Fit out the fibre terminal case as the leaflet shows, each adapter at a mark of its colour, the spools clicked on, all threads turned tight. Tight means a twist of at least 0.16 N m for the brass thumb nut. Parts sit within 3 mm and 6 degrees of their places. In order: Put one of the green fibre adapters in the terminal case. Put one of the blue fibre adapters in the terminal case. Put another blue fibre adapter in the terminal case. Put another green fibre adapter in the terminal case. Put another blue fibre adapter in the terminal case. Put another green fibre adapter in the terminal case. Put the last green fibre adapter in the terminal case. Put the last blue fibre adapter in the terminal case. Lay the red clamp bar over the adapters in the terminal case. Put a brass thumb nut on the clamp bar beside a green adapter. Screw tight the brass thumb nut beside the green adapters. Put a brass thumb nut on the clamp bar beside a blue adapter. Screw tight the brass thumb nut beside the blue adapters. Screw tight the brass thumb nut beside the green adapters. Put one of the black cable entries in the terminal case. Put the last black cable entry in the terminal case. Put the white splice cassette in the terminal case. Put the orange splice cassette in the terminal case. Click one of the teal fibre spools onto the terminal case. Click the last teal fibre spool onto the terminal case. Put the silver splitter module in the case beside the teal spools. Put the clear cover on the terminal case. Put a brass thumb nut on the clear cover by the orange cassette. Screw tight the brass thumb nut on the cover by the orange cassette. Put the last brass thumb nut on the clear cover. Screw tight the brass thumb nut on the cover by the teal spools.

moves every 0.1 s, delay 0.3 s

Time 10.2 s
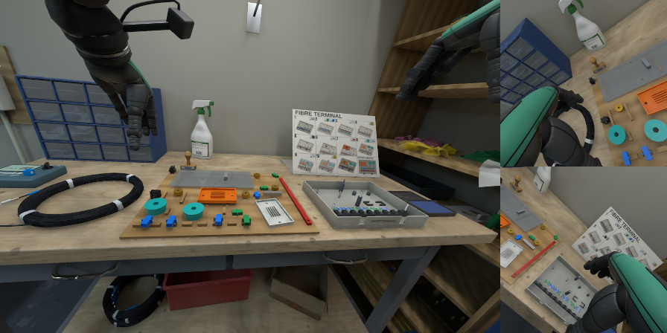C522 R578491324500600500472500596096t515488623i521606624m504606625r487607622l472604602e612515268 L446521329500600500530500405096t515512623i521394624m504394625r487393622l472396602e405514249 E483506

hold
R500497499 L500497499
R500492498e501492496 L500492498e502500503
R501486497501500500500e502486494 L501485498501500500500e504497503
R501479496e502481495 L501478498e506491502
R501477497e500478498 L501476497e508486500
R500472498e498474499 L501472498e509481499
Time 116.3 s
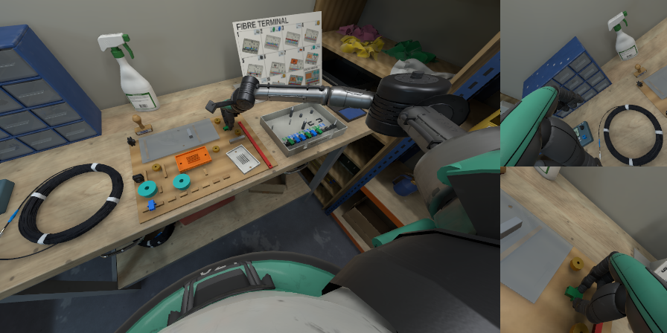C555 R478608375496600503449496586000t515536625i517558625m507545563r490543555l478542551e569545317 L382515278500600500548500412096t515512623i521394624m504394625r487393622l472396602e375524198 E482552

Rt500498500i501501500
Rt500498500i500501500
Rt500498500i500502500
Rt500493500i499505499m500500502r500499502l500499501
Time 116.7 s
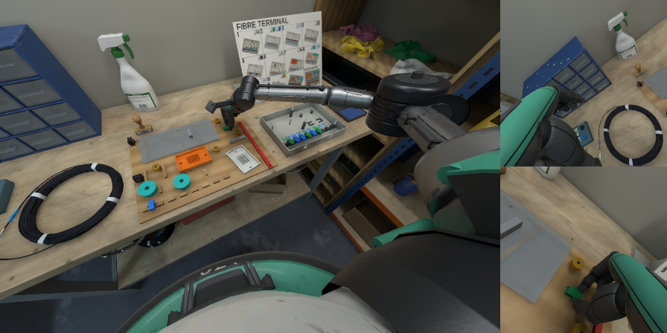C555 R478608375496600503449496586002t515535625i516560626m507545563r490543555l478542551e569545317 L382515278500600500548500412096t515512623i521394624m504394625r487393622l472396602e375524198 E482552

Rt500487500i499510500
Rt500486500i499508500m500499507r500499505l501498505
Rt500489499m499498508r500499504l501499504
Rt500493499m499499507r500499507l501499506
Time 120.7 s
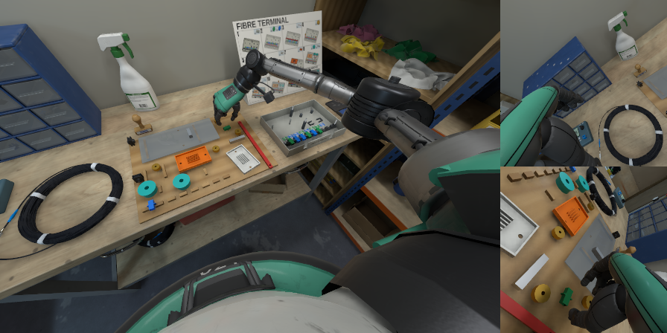C555 R476602373485596523416500445024t515520625i515573626m506544574r490540566l479539559e559548318 L382515278500600500548500412096t515512623i521394624m504394625r487393622l472396602e375524198 E482552

R500511499
R500509500
hold
R500503500
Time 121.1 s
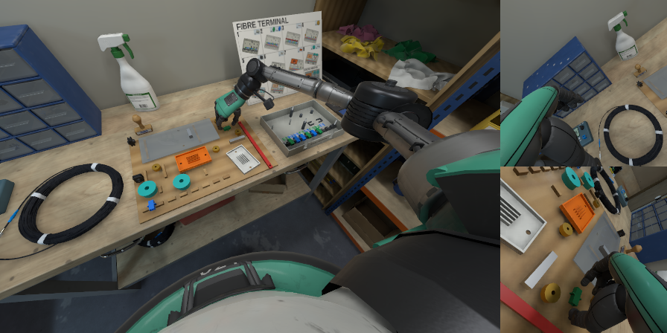C555 R477608373485596523416500445024t515520625i515573626m506544574r490540566l479539559e559549318 L382515278500600500548500412096t515512623i521394624m504394625r487393622l472396602e375524198 E482552

hold
Rt500507500i500494500
Rt500512500
Ri500493500
Rt501507499i500493499
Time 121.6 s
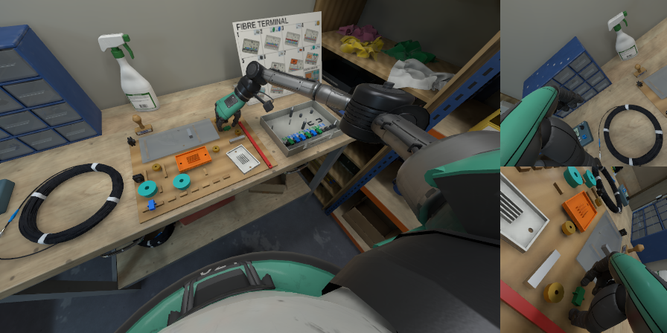C555 R477609373485596524416500445024t515520625i515573626m506544574r490540566l479539559e559550318 L382515278500600500548500412096t515512623i521394624m504394625r487393622l472396602e375524198 E482552

Rt501502499i500496499
Rt502507498i501491498m500500499r500500499l500500499
Rt502515496i502486496m500500497r500500497l500500497
Rt503519495i503482495l501500497
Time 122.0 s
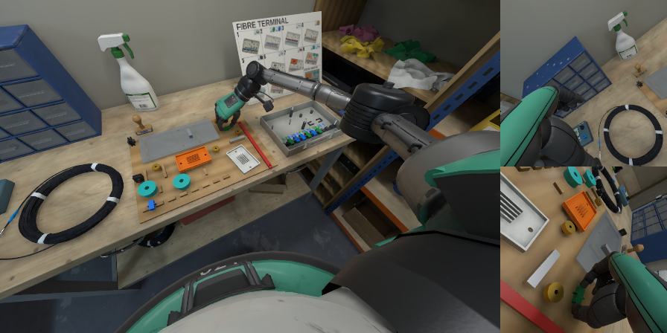C555 R477609373485596524416500445013t514528625i515569626m506544574r490540566l479539559e559550318 L382515278500600500548500412096t515512623i521394624m504394625r487393622l472396602e375524198 E482552

R501499500m500500497r500500497
R500494499m500500497r500500497l501501498
R500489500t502513496i502487496m500500497l501500498
R500486500t501508498i501492498m500500497r500500497l500500498
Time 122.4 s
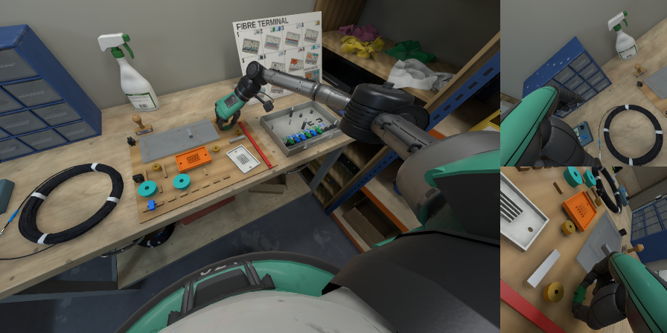C555 R477609373484596523416500445010t514530624i515566625m506544572r490540563l479539557e559550318 L382515278500600500548500412096t515512623i521394624m504394625r487393622l472396602e375524198 E482552

R500488500t501506499i501494499m500500497r500500497l500500498
Rt501507498m500500497l500500498
Rm500500497r499501498l500501498
hold
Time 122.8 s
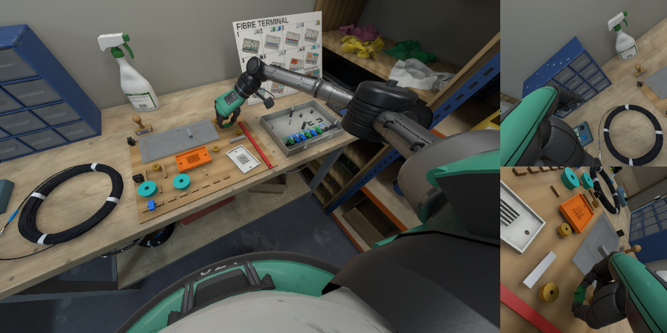C555 R477605373485596523416500445009t514530624i515565625m506544568r490540560l479540555e560549318 L382515278500600500548500412096t515512623i521394624m504394625r487393622l472396602e375524198 E482552

hold
Rm500501499r500501499l500501499
R502498499
R507487499499503500500
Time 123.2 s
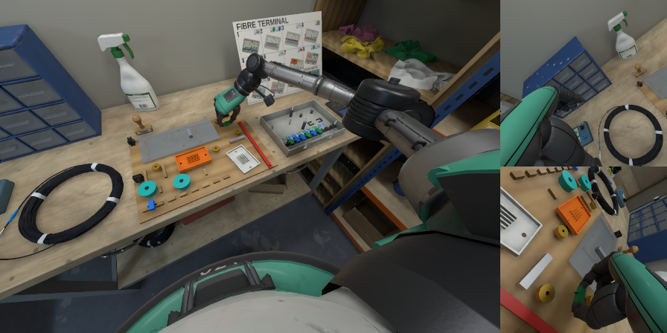C555 R477604373485596523416500445010t515530624i516566626m506544565r490541558l479541552e560548318 L382515278500600500548500412096t515512623i521394624m504394625r487393622l472396602e375524198 E482552

R514477500499507500500
R525478500499513499500
R534486499498517499500e540489492
R538494499497519500500
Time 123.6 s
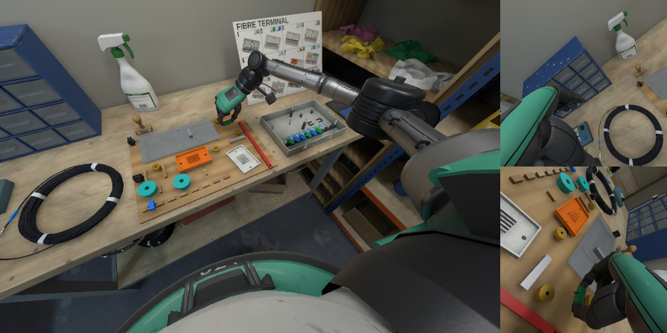C555 R478602372485596523415500447010t515530624i516566626m506545564r490542557l478541552e562548318 L382515278500600500548500412096t515512623i521394624m504394625r487393622l472396602e375524198 E482552

R538497499497520500500t501508498i501491498r500501499
R537499499497520500500t501510497i501489497m500500499
R537500499497519500500t501512497i501488497
R538500499497519500500t501514496i501486496
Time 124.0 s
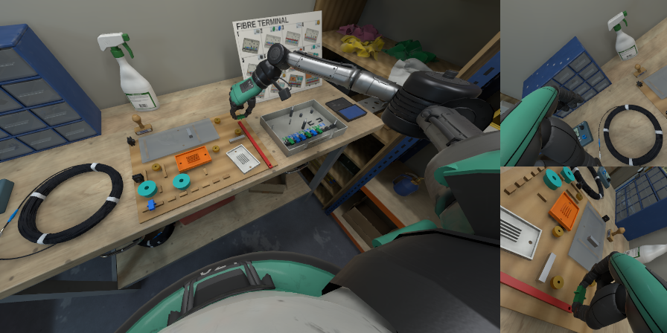C555 R490595373491597524406500467010t515530624i516566626m506545564r490542557l478541551e577543315 L382515278500600500548500412096t515512623i521394624m504394625r487393622l472396602e375524198 E482552

R538500499497519501500t501515495i502485495
R538500500497520501500t502516495i503484495
R538500500497520501500e525489481
R537500500497519500500e523490480
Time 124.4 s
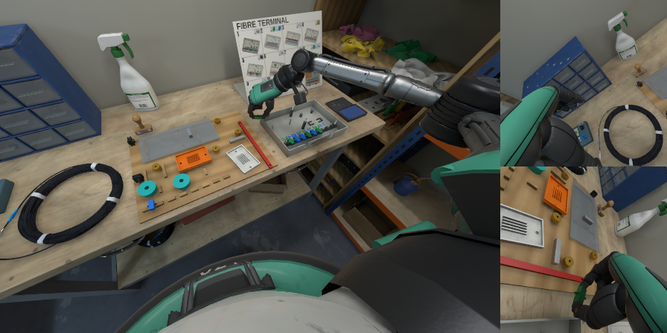C555 R508595373498598521400499498010t514530624i515565625m506545563r490542556l478542551e591541308 L382515278500600500548500412096t515512623i521394624m504394625r487393622l472396602e375524198 E482552

R537499500498519501500e522492479
R537499499498519501500
R538500499498519501500t501514496i501486496
R538500500498519501500t502515495i502485495
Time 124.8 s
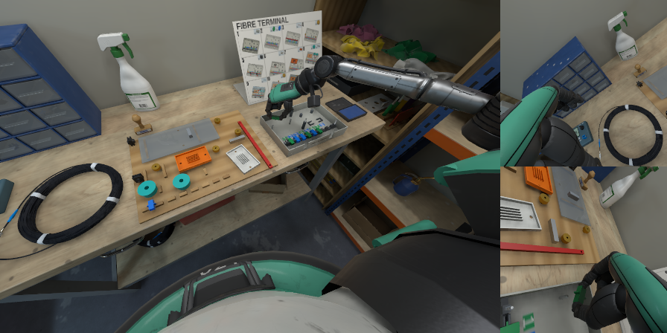C555 R524595373502598517404498526009t514530624i516565625m506545563r490542556l478542551e602538300 L382515278500600500548500412096t515512623i521394624m504394625r487393622l472396602e375524198 E482552

R539500500498520501500t501513496i501487496
R538500500498520501500t501508498i501492498r500501499l500500499
R538500500498519502500t501506499i501494499r500501500
R538500500498519502500t501507499
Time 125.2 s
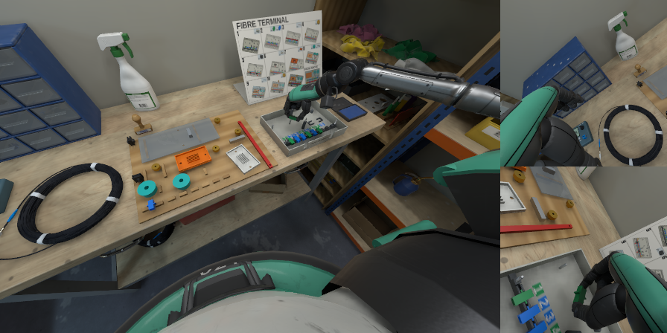C555 R538595373505599514413497549009t514530624i515565625m506545563r490542556l478542551e610535291 L382515278500600500548500412096t515512623i521394624m504394625r487393622l472396602e375524198 E482552

R538500500499520502500i501494498l500500501
R538503500499520502500m500500501
R537507499499518502500
R530514499499515501500
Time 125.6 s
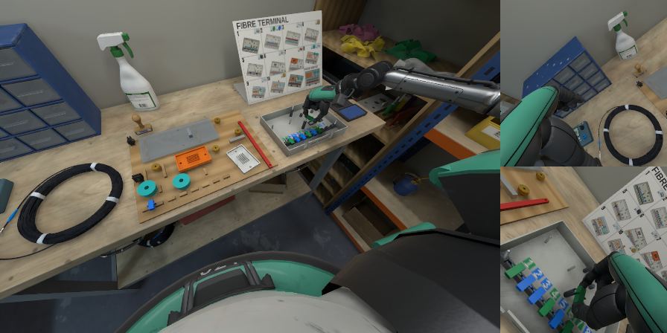C555 R556595373505599510433496574010t514530624i516566626m506545563r490543556l478541550e616533283 L382515278500600500548500412096t515512623i521394624m504394625r487393622l472396602e375524198 E482552

R520519500500511501500
R511515500t501508498i501492499l501500500
Rt501507498i501493499
R500500500
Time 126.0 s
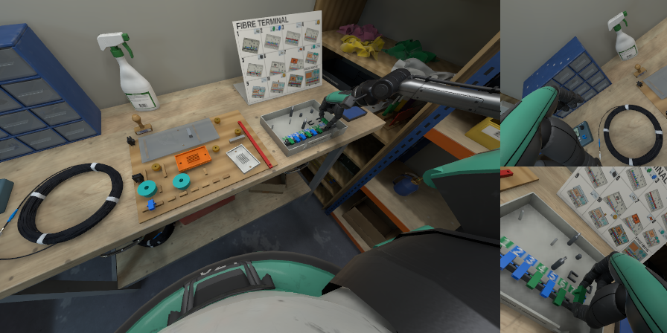C555 R570599373505600508453496588010t514530624i516566625m506545564r490543556l478542551e619531277 L382515278500600500548500412096t515512623i521394624m504394625r487393622l472396602e375524198 E482552

Rr500499500
hold
hold
R500504500499501499500
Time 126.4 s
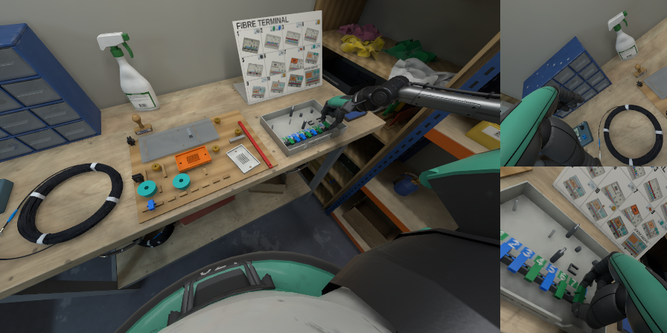C555 R572602373504600508456495590010t515530624i516566625m506545564r490543556l478542551e619531276 L382515278500600500548500412096t515512623i521394624m504394625r487393622l472396602e375524198 E482552

R500507500
R500507500
R500504501
hold
R499501501
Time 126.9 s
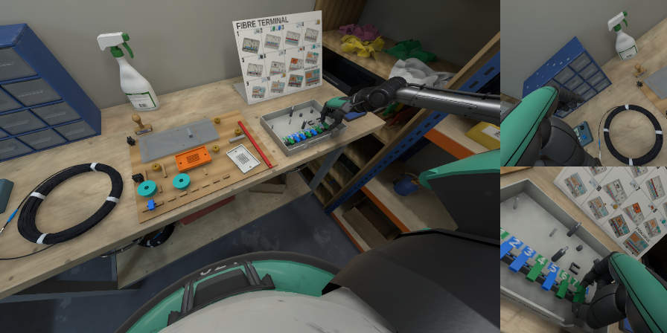C555 R572604373505600507456496590010t515530624i516566625m506545564r490543556l478542551e619532277 L382515278500600500548500412096t515512623i521394624m504394625r487393622l472396602e375524198 E482552

hold
hold
R500500499500500499500
R501501499501500498500
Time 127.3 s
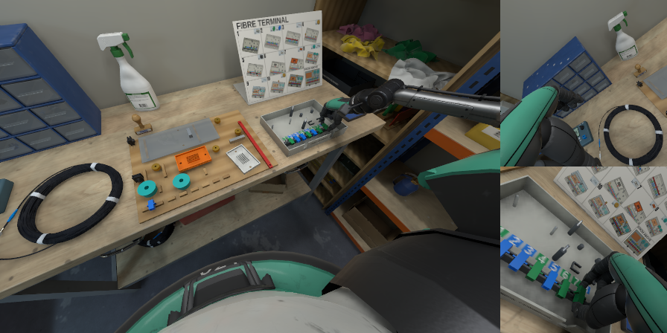C555 R572605373505600507457496590010t515530624i516566625m506545564r490543556l478542551e619532278 L382515278500600500548500412096t515512623i521394624m504394625r487393622l472396602e375524198 E482552

R500501499502500497500
R499501499502500496500
R499501499503500493500
R498502499504500491500
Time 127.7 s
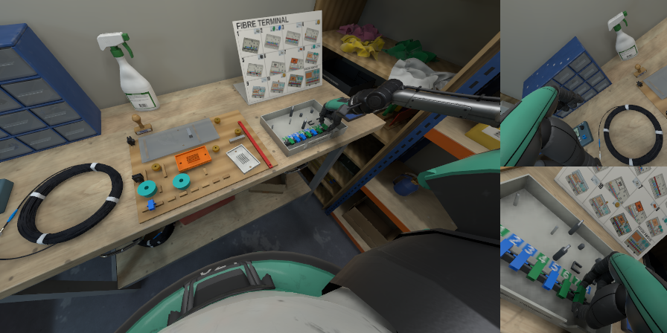C555 R572605373507599507456496590010t515530624i516566626m506545564r490543556l478542551e619532278 L382515278500600500548500412096t515512623i521394624m504394625r487393622l472396602e375524198 E482552

R498502499504500492500
R499501499503499494500
R499502499502499494500
R498504499503500494500
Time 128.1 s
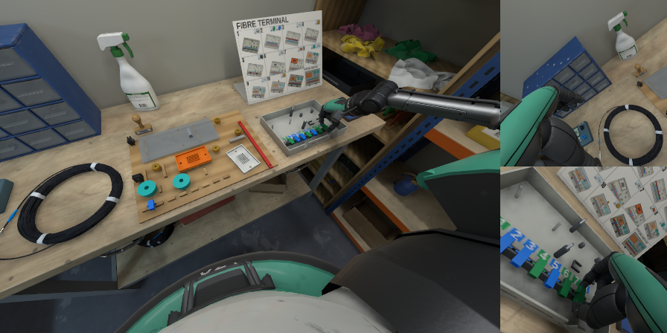C555 R572605373514598511456496590010t515530624i516566626m506545564r490543556l478542551e619532278 L382515278500600500548500412096t515512623i521394624m504394625r487393622l472396602e375524198 E482552

R498505498503500494500
R498504498503500494500
R499503499502500496500
Rt501508498i501490497
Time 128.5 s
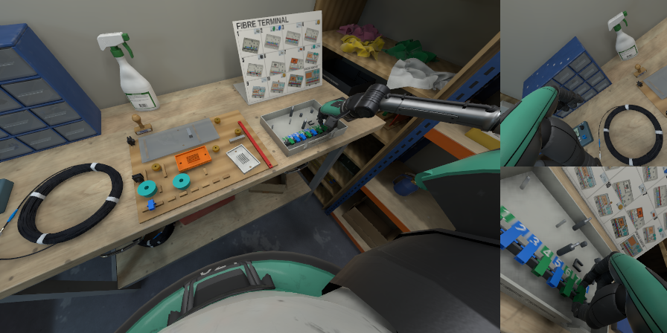C555 R571607373524596516455496589010t515530624i516566626m506545564r490543556l478542551e618533279 L382515278500600500548500412096t515512623i521394624m504394625r487393622l472396602e375524198 E482552

Rt501510498i501489497m500500499
Rt501511497i501487496r499501499
Rt501509497i501490497
Rt501503499i501497499m500500501r500500499
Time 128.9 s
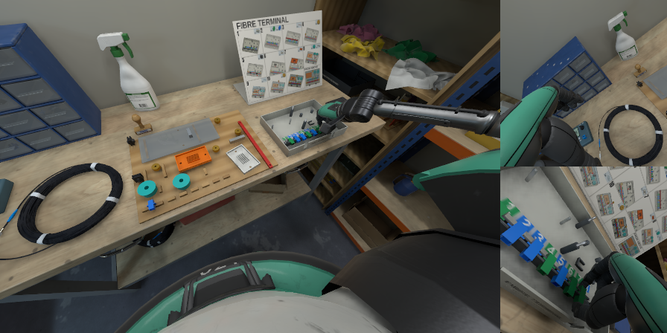C555 R571608373530594520455496589010t514530624i516566625m506545564r490543556l478542551e618534279 L382515278500600500548500412096t515512623i521394624m504394625r487393622l472396602e375524198 E482552

Rt501499500i501501500m500500501r501499500
Rt500498500i500502500
Rt500498500i500502500
Rt500497500i500502500
Rt500496500i500503500
R500499500
Rt500496500i500501500m500500502r500500502l500499501
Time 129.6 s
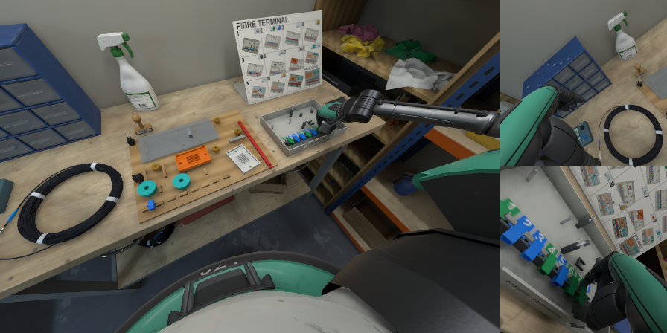C555 R571608373530594519455496589012t514529624i515568625m506545564r491542556l478542551e618534280 L382515278500600500548500412096t515512623i521394624m504394625r487393622l472396602e375524198 E482552

R500499500t501496500i500499500
R500498501t501494500i500501500m500499503r500499502l500499502
R500496500t502493501m500499505r499500503l500499504
R499493500t502492501i500503500m500500506r499500504l500499503
